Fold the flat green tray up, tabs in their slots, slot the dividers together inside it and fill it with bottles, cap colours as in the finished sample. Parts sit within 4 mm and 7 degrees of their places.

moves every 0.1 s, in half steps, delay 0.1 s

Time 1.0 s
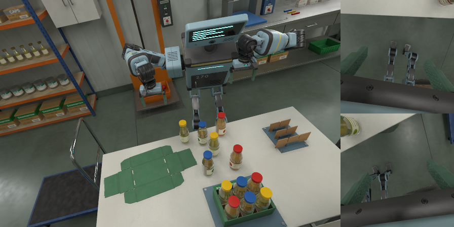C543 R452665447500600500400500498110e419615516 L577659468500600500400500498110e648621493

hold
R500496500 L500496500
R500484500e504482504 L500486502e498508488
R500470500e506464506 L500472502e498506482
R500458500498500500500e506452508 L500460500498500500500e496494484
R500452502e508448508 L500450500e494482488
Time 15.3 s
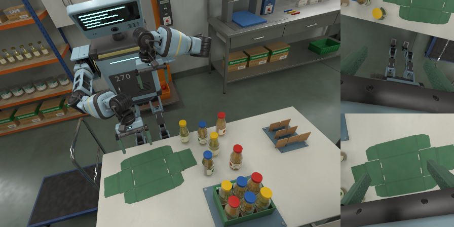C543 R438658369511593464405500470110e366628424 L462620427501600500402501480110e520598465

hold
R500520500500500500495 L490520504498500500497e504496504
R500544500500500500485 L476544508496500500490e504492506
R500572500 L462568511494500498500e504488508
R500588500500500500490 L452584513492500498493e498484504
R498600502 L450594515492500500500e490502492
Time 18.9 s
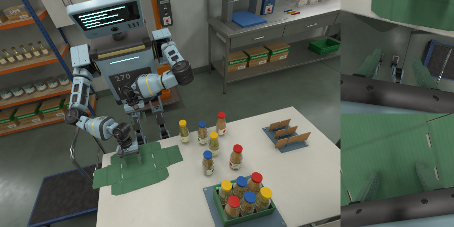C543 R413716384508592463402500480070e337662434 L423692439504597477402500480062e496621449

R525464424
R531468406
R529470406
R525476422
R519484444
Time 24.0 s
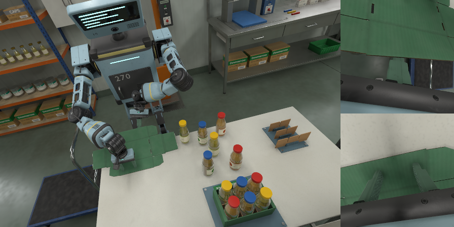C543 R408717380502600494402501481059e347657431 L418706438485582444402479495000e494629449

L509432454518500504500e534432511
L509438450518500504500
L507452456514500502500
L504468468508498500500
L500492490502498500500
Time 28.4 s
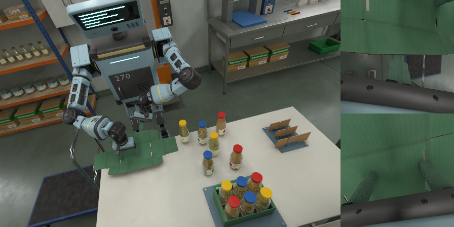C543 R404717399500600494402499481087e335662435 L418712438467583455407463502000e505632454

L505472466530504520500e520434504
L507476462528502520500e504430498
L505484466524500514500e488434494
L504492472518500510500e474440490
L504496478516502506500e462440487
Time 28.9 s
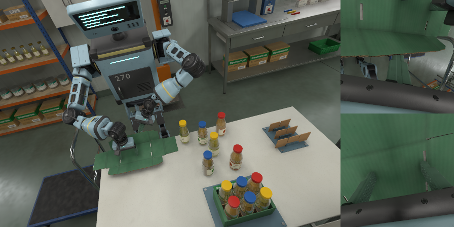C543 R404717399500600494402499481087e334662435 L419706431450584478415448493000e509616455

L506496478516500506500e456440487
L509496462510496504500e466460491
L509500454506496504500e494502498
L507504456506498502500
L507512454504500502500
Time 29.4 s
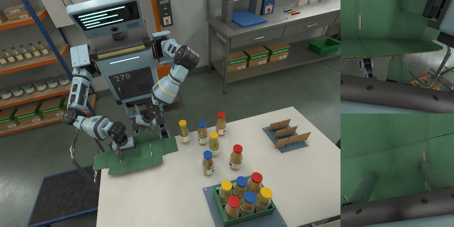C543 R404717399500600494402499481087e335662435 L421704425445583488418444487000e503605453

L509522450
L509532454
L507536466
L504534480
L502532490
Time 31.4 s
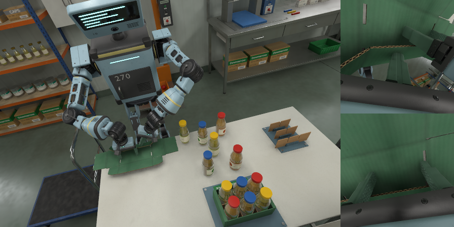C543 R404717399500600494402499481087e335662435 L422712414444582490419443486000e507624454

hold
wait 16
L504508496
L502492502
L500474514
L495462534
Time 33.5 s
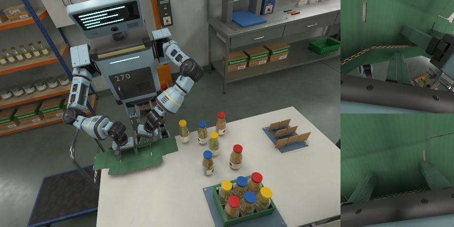C543 R404717399500600494402499481087e335662435 L422711415444582490419443486000e507623454

L493460552e504440504
L491460554498500498500e510454508
L493458542e520472512
R498512502 L496458524498500500500e524488514
R496496498 L498464508498500500500e518490510
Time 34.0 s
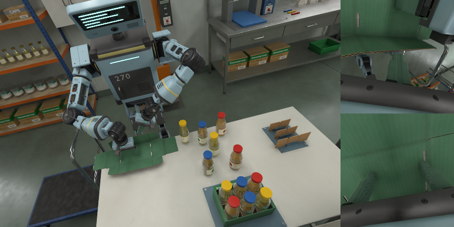C543 R404717399500600494402498481087e335662434 L420699426445583488418444487000e510610456

R488472482 L500480494
R481452462500496504497 L502496486
R485460462502486500500 L502502476502502502500
R496484474504474498500 L504508468504500502500
R502498482506468496500 L506510468506500500500
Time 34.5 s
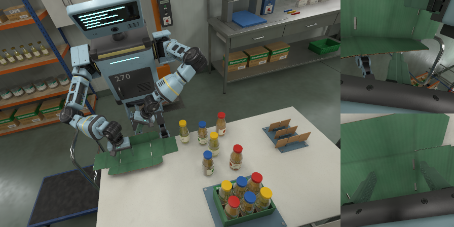C543 R401709393498600495404497474085e334657432 L421695423445582488419443487000e512610457

R504500486506466494497 L504510470504500500500
R504500488506464494500 L500512478
R504500488506464494500 L498512484
R506500488504464494500e506486494 L498512486
R504502486504466494496 L498512486
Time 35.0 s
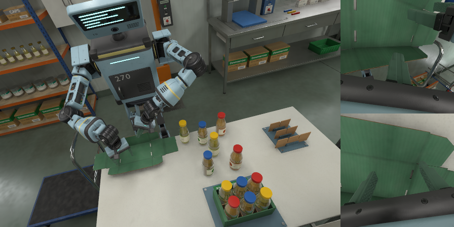C543 R403708389504600500417503444082e335655430 L422697416445583489419444486000e512616456

R504502486504466492500 L496512488
R504502488504464492497 L496514490
R504500486502464492500 L496512488
R504498486502466492500 L498512488
R504500488502466492500 L498512488
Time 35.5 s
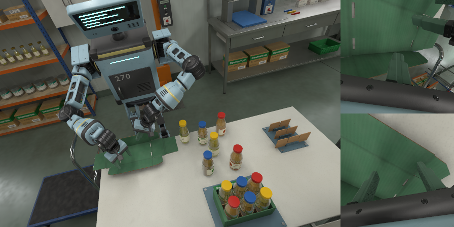C543 R404708385510599505441510420075e337652429 L421700413445583490419444486000e510620455

R506500488502464490496 L496514488e488508494
R504500486502464490500 L492518486
R504500486502466490500 L488524484
R504500486500466490500 L482534484
R504500486500464490496 L480540484
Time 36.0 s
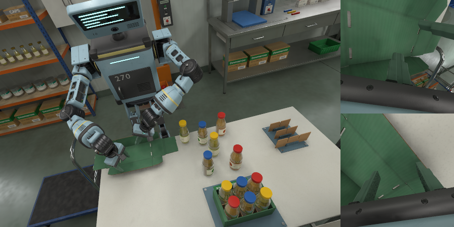C543 R405707381516598511471516405071e340651428 L419705409445583490419444486000e506623454

R504498486500464490500 L476542484
R504498486498466488500 L478544484
R504498488498466488500 L482542488
R504500488498468488497 L488538494
R504500490498474490500 L492528498
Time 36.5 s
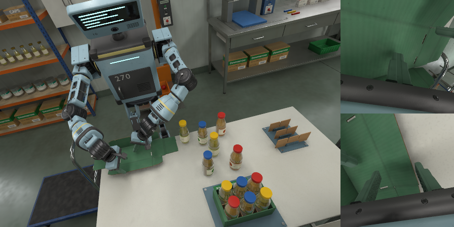C543 R406706378521596516505516401064e344649427 L413716405445583490419444485000e499633452

R502500492498482494500 L494520500e488510498
R502498496500490496500 L496510500e492502498
L500508500e496502500
R500504500500500500500 L500508500e498504500
Le498504500
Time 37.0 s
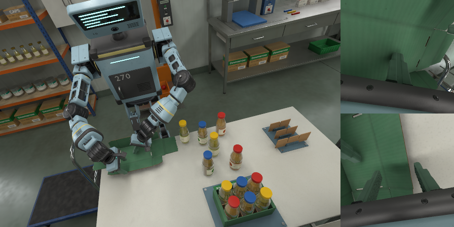C543 R407706376524595519518515403064e347649427 L412719405444582490419443486000e496636452

hold
R498498498
R498502498
R498514502
R498530506
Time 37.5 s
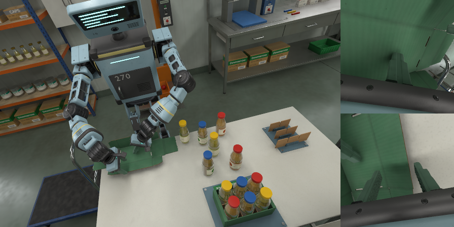C543 R407707377524595518518514403064e347649427 L412719405444582490419443486000e496636452

R496542508
R496542510500502500500
R496526514
R496504516502500500500e480502500
R496484516504500500500
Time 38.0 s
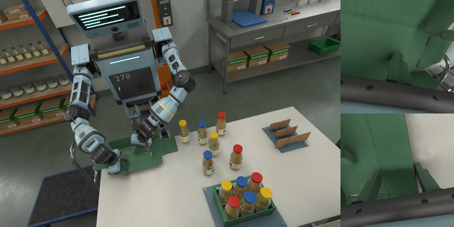C543 R406715380524595518517514402065e345653429 L412719405444582490419443486000e496636451

R496474518506500500500
R496464522506500498500
R494460526504500496500
R492458532502500496500
R489462534502500496491
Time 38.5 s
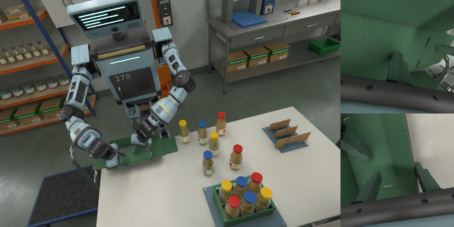C543 R404706385525594521517517403064e338652429 L412719405444582490419443486000e497636451

R492482530498500496500
R492506520492500496475
R492534504484500500500
R494556492482500504482
R496556488486500504500
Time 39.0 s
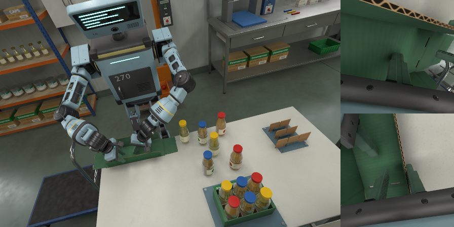C543 R402707390527595513517508402028e328654432 L412719405444582490419443486000e496636451

R498542490490498504500
R500524494
hold
hold
R500502500500500500475
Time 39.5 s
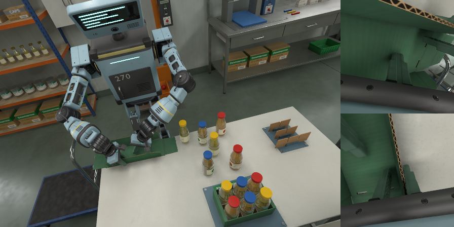C543 R402714388525596507517503402024e329657433 L412719405444582490419443486000e496636451

hold
hold
hold
R498504498
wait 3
L506496500
L510482500500502498500
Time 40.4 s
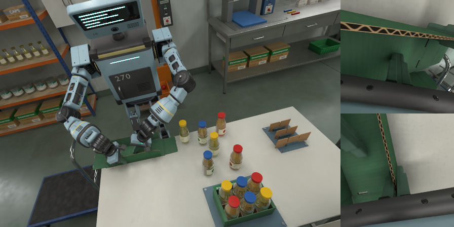C543 R402714388526596507517503401002e329657433 L412719405444582490419443486000e496636451

L516460504498504496500
L522440508496504494500
R500504504498496500500 L530426518494502488500e524410500
R502504508498494500500 L536422527492500482500
R502504508 L541436541490498480500
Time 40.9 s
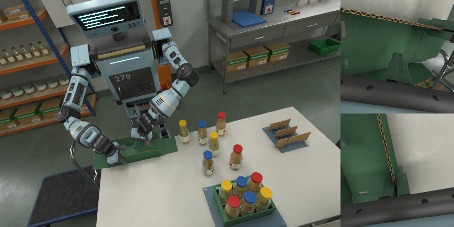C543 R402714388525596508518503402002e328657433 L417707407448585488416447489000e502624451

L545460557488496480500e522412518
L547480569486494480500e526442520
L549496577486494478500e528466520
L549504581484494478500
L549504581482492478500
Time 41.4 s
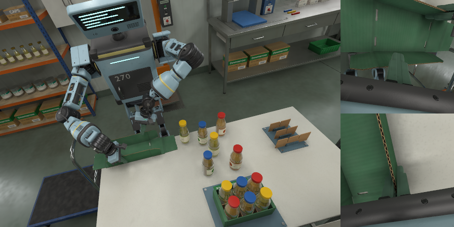C543 R402714389525596508520503402002e328657433 L429696422466591476407463491000e508603456

L545516573486492482500
L535532559488494486500
L521556534492498490500
L508580514e506588494
L502578502
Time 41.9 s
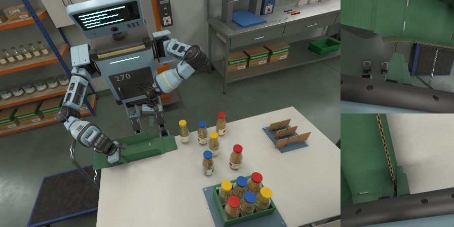C543 R402714389525596508519503402002e328657433 L439703439481591463403476490000e514610458

L500558500e506566504
L500530498
L500512500
hold
hold
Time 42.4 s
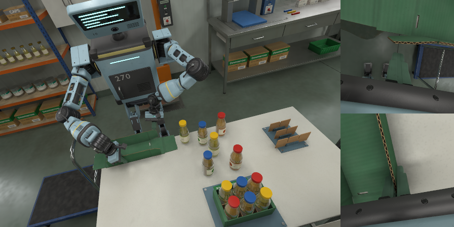C543 R402714389525596508519503402002e328657433 L440716440482591462403477490000e515625458

hold
hold
hold
L498500502
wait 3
L506504488
L512506472
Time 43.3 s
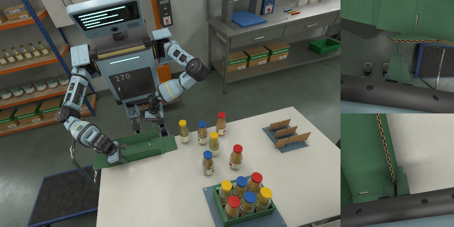C543 R402714389525596508519503402002e328657433 L439716440482591463403477490000e515625458

L517504454502500500500e516502510
L517502442504500502500e516502510
L509498436508500502500
L499494436512500502500
L481492444520500504500
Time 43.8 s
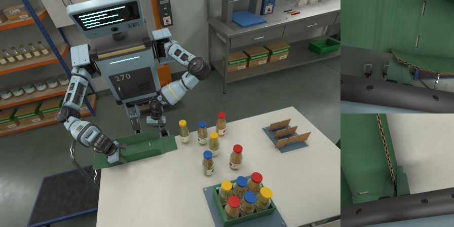C543 R402714389525596508519503402002e328657433 L443717428482592466403477489000e517624459

L469492452528500506500
L453494463532500506500
L442498477532500506500
L440502497528500506500
L448504511522500506500e460520485
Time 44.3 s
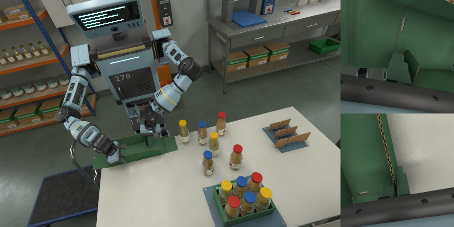C543 R402714389525596508519503402002e328657433 L434716417477597490405476483000e504621452

L462506517514500504500e472512490
L476504514
L490504508502500500500
L502500500
L524498490492500498500
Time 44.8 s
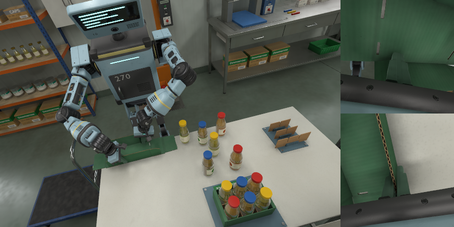C543 R402714389525596508520503402002e328657433 L425717420474597501405475480000e497624450

L546496485484500496500
L562496491476500496500
L568498499472500494500e556480525
L572500487484500494500e554498527
L577504465502498494500
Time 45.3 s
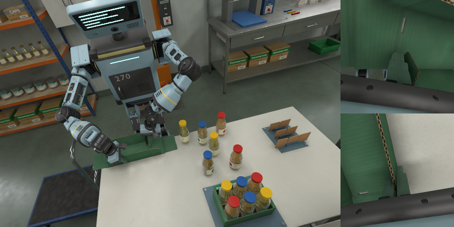C543 R402714389525596508520503402002e328657433 L437716418478596485404476485000e507619454

L581508447514498494500
L579506437518500494500
L561504425514500498500
L535502419508500502500
L499500436502500506500
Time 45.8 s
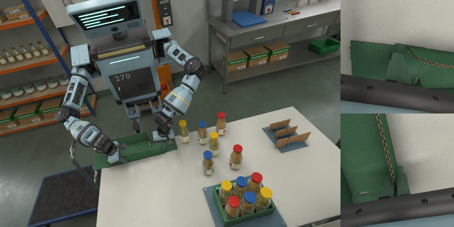C543 R402714389525596508520503402002e328657433 L457717404482598494403481482000e512624456

L471500464500500508500
L456500495498500506500e480502490
L454500521498500506500e494490494
L459500541
L467500553
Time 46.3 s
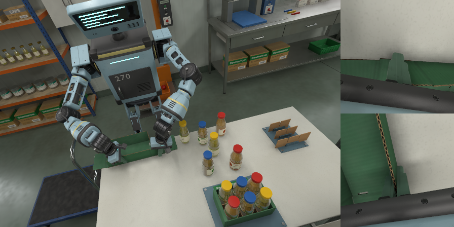C543 R402714389525596508520503402002e328657433 L451717397476597495405476481000e506628454

L459500549
L449502535498500500500
L442502517492500498500
L438500499488500498500e456486481
L444500481486502498500
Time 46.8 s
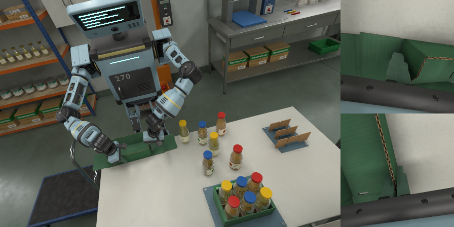C543 R403714390525596508521503402002e328657433 L439717407477597492405475482000e504625452

L458500471486502498500
L474500472490500498500
L486500480494500500500
L492500488
L500500498
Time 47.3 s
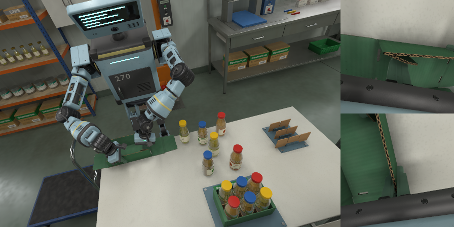C543 R402714389525596508520503402002e328657433 L429717401478596482404476485000e495624449

L516500514506500500500
L536500529512498502500
L557500533516498502500
L570500531514500502500e558494523
L567498543498498498500
